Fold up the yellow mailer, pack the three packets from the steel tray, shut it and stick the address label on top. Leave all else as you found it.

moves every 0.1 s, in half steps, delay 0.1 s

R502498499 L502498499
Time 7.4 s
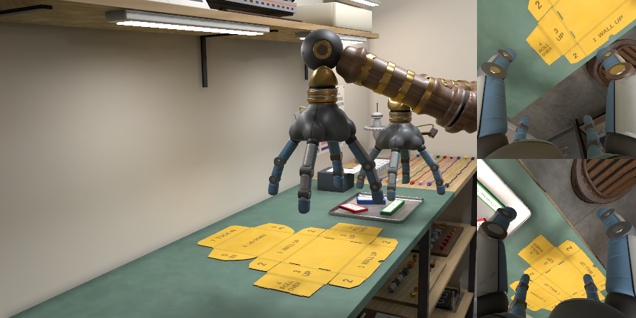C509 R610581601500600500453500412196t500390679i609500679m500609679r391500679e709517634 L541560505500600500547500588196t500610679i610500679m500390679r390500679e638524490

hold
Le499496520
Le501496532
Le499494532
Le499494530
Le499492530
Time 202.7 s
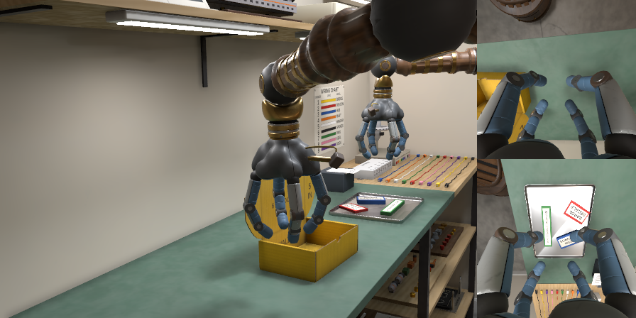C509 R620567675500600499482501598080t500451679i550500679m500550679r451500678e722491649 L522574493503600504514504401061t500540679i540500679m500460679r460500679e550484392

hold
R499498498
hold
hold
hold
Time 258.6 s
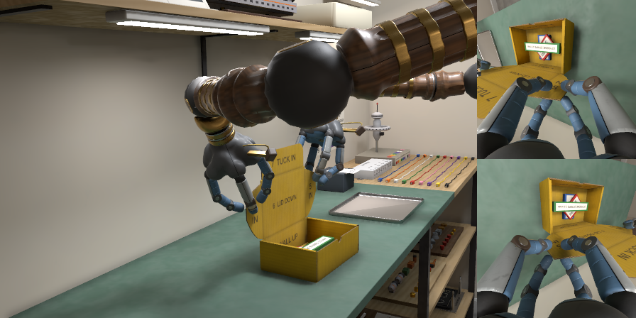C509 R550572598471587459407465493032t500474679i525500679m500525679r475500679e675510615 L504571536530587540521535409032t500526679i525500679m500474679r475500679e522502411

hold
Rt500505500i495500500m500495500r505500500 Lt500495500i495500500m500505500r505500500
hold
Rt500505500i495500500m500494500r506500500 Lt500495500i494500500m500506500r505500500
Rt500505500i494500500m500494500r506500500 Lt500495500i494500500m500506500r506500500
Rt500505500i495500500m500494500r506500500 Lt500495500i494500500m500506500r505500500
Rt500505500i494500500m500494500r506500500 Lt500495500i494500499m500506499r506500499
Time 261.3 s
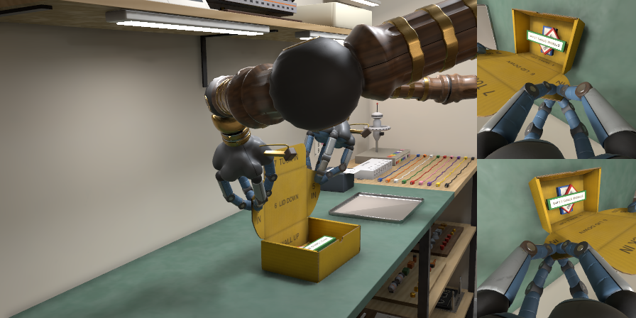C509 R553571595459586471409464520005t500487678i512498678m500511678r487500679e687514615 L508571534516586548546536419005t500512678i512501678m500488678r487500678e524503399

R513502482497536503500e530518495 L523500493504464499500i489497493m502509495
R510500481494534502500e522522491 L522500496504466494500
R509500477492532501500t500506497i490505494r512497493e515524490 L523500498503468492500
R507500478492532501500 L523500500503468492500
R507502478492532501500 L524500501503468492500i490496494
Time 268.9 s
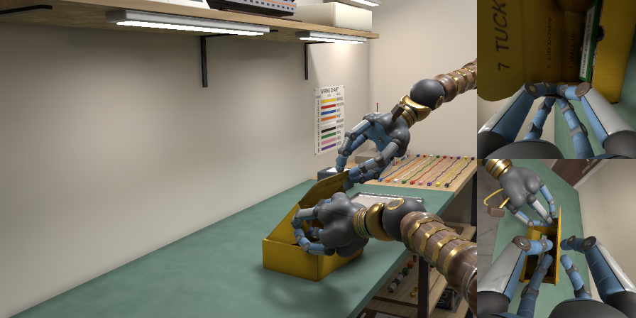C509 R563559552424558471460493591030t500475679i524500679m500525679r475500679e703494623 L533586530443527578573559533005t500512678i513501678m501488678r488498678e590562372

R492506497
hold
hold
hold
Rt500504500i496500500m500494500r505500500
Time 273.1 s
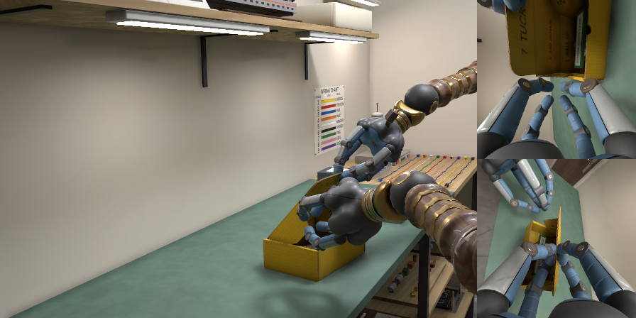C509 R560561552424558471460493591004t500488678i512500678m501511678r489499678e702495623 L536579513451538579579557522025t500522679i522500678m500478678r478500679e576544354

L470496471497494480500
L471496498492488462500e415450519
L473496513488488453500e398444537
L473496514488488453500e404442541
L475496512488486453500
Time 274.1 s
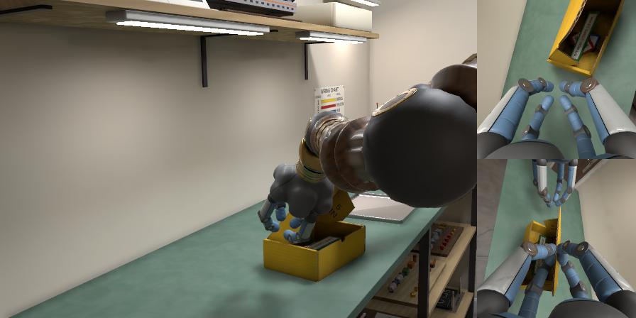C509 R560560552424558471460493591004t500488678i512500678m501511678r489499678e702496623 L521579514484578561592490538025t500522679i522500678m500478678r478500679e539513368

L472498511490488452500e456456547
L473498513490488452500e463468548
L473498513490486452500e471482552
L474498510490486452500
L472498511490488452500
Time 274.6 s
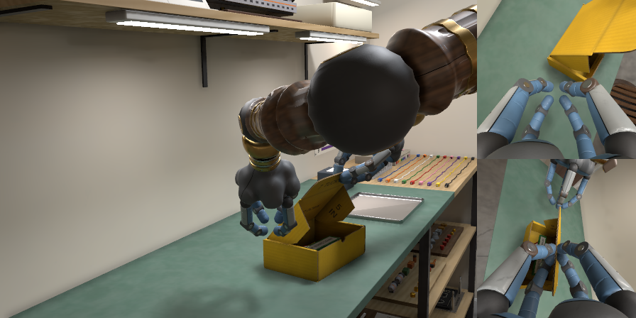C509 R560560552424558471460493591004t500488678i512500678m501511678r489499678e702496623 L514579517511584553576458550025t500522679i522500678m500478678r478500679e531506378

L474500510490488452500
L475502512488488453500
L475502512489488455500
Rt500514492i482494489r519505488 L473500513491486454500e487510573
L472500511490486452500
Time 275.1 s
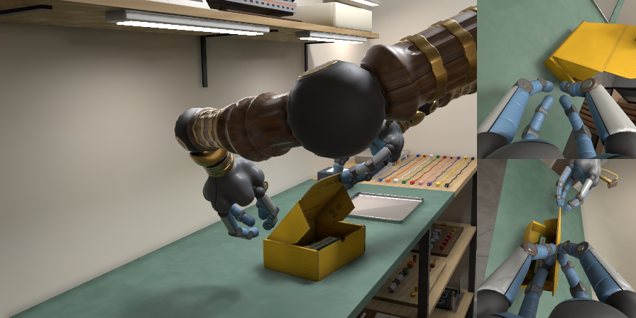C509 R560560552424558471460493591004t500488678i512500678m501511678r489499678e702496623 L506579521546575549540434564025t500522679i522500678m500478678r478500679e527510397

L474500510488488453500
L476502509490488457500
L487502505494492474500
hold
hold
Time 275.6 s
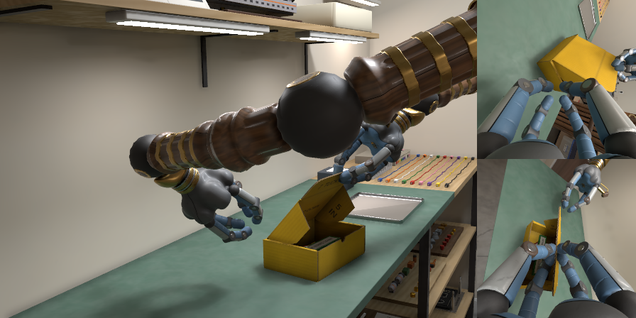C509 R560560552424558471460493591004t500488678i512500678m501511678r489499678e702496623 L502579523563561549513430570025t500522679i522500678m500478678r478500679e526512412

hold
L497502525t500503500i503500500m500497500r497500500
L493504554t500509500i509500500m500492500r492500500
L493506567499502503500t500514500i514500501m500487501r486500501
L493506565t500516500i517500501m500483501r483500501
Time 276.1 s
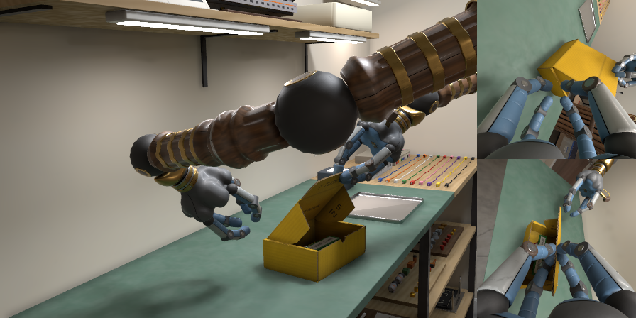C509 R560560552424558471460493591004t500488678i512500678m501511678r489499678e702496623 L500580532563561548514431570040t500530679i529500678m500471678r471500679e526511424

L494506562t500517500i518500500m500482500r482500500
L493506560t500517500i518500500m500481500r482500500
Ri482493489m496482489 L492506557501502502500t500517500i519500500m500481500r481500500
L495506553t500517500i519500500m500481500r481500500
L512504553499500503500t500513500i515500500m500486500r485500500
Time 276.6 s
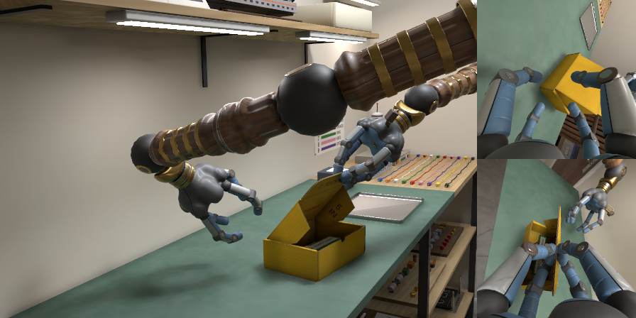C509 R560560552424558471460493591004t500488678i512500678m501511678r489499678e702496623 L497582549563562547516430570096t500558679i557500679m500443679r443500679e530508451

L532504550
L541504546e514498535
L543504546i501500500
L541504546t500501500
L544506547
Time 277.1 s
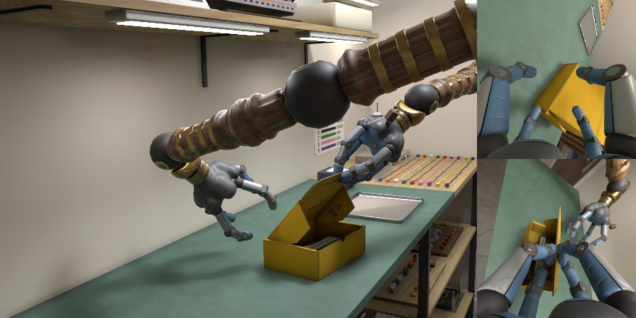C509 R560561552424558471460493591004t500488678i512500678m501511678r489499678e702496623 L507585563563563546516431571111t500565679i566500679m500435679r434500679e533508460

L544504547
L543504546
L543504539
L540502532
L538500526
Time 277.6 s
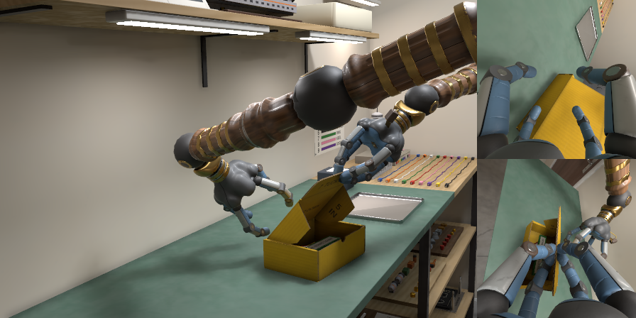C509 R560560552424558471460493591004t500488678i512500678m501511678r489499678e702496623 L518586576563563546516431571111t500566679i566500679m500435679r434500679e537510466

L537500524e509500518
L535500523
Rt501514491i482492489 L535500523
L532500518
L527500509503500501500
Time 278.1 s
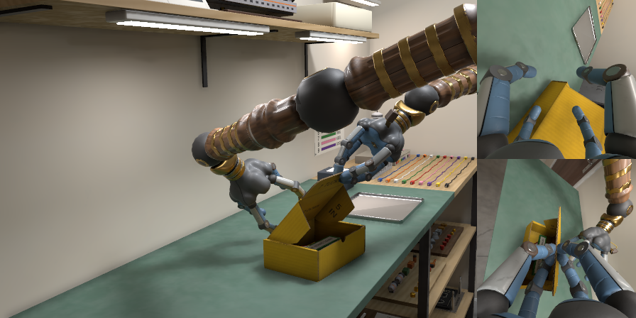C509 R560561552424558471460493591004t500488678i512499678m501511678r489499678e702496623 L527587584562563546516431571111t500566679i566500679m500435679r434500679e538511467

L522498502
Rt501514491 L520498501
Rt501514491 L518498502503500501500
Rt501514491 L520500501
Rt501514491m495483490 L520500501501500502500
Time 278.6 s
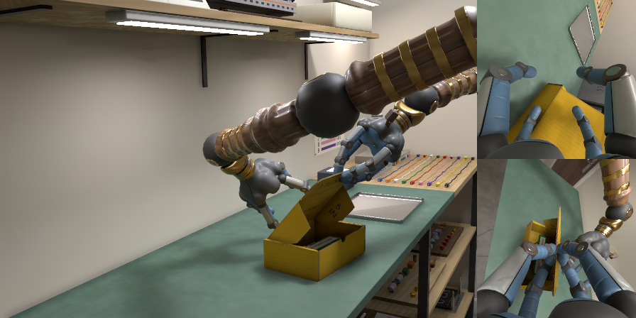C509 R560560552424558471460493591004t500488678i512499678m501511678r489499678e702496623 L532588585562563547517430570111t500566679i566500679m500435679r434500679e537513464

L520500503501500502500
L515500501
L507498497
hold
hold
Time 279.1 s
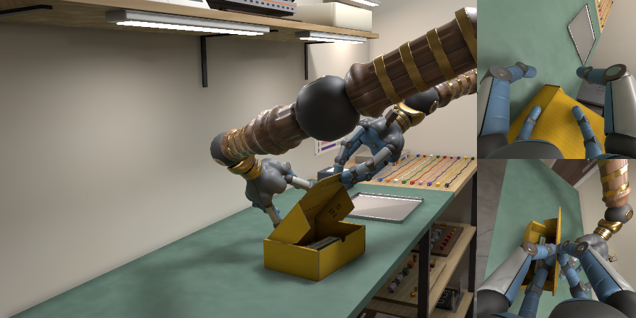C509 R560560552424558471460493591004t500488678i512499678m500511678r489499678e702496623 L535588586561563548518430570111t500566679i566500679m500435679r434500679e537514462

Lm499499500
hold
L500498496
hold
L500498496
hold
Lm499498500
hold
Rt501514491i483491489r520506487e485478506
Re474456510
Re468444512
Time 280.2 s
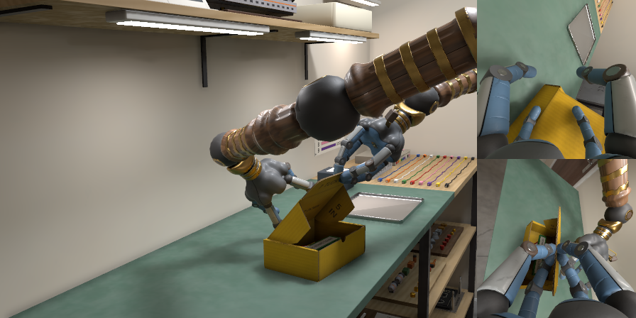C509 R561561552424558471460493591004t500488678i512499678m501511678r489499678e701492624 L535588586561563548518430570112t500566679i566500679m500434679r434500679e537514463

Re468446510
Re469450508
Re468450506
Re470452505
Re468460501
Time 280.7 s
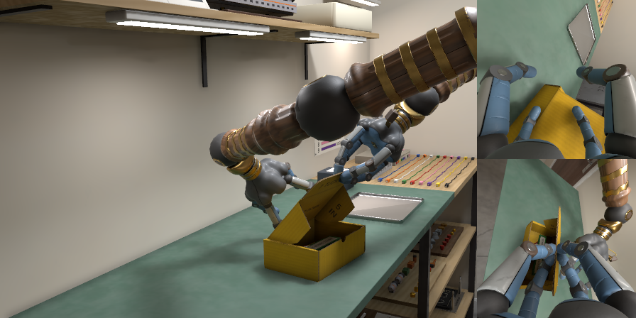C509 R560560552424558471460493591004t500488678i512499678m501511678r489499678e694479625 L535588586561563548518430570113t500566679i566500679m500434679r434500679e537514463

Re473464502
R503504492507500508500e496508500
R506510489517500517500
R508512488520500520500 Lm500500499
R508512488520500520500
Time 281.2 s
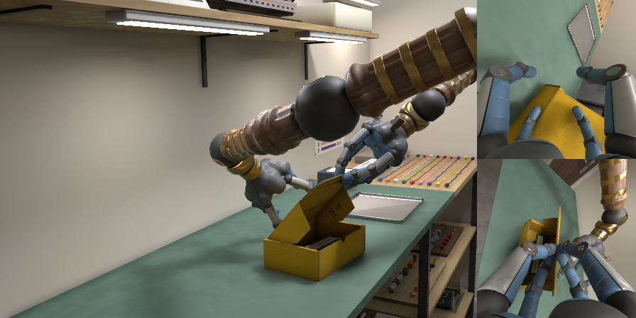C509 R561562551418553476461481590004t500488678i512500678m500511678r488499678e697487625 L535588586561563548518430570113t500566679i566500679m500433679r434500679e537514462

R506512489520500520500
R506512487521500522500 Lm499500500
R505514490523500521500
R503516490523500521500e528574472 Lm499500501
R502516493522498519500e526570468
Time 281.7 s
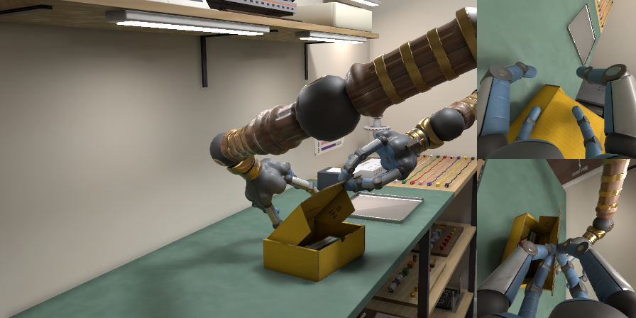C509 R563565549409540485467456584003t500488677i512500678m499511678r488498678e708509618 L535588586561563548518430570113t500566679i566500679m501433678r434500679e537514463

R500518496524498519500e533574464
R501518497525500520500e533574457 Lm498501500
R501520497525500520500t501514492i482489489m496485491r520509487 Lm497501500
R497520499524500519500
R494518500525502516500 Lm496501500
